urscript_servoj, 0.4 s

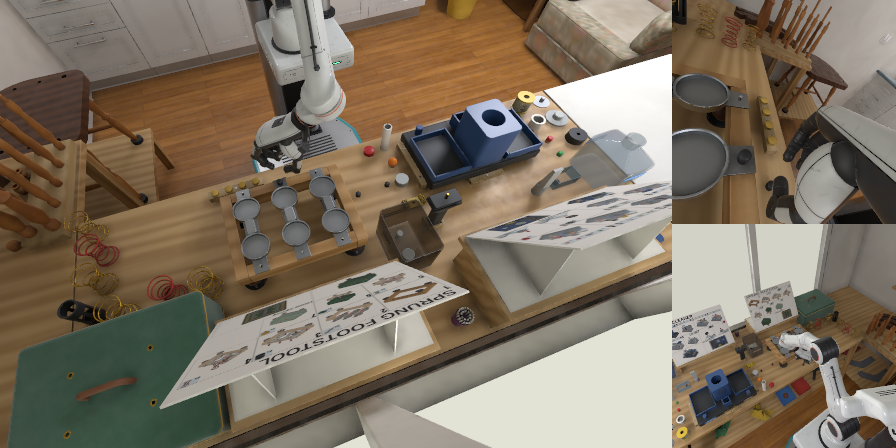R joints 8 33 101 -61 79 119, 558 -214 67, 6 -6 -100, -58 -81 2, 13, tips 25 42 155, 25 91 157, 9 62 105, -14 57 94, -30 55 85. Torso joints 515. Base. Camera 1149 -249 798, -44 15 -89, 36 93 -2
servoj([0.1415, 0.5757, 1.7658, -1.0697, 1.3867, 2.0772])
rq_move(231)
set_thumb([0.025, 0.042, 0.155])
set_index([0.025, 0.091, 0.157])
set_middle([0.009, 0.062, 0.105])
set_ring([-0.014, 0.057, 0.094])
set_little([-0.030, 0.055, 0.085])
set_torso([0.515])
set_base([0.000, 0.000, 0.0000])

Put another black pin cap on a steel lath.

servoj([0.1348, 0.6997, 1.7185, -1.0301, 1.4039, 2.2874])
rq_move(230)
set_middle([0.009, 0.062, 0.104])
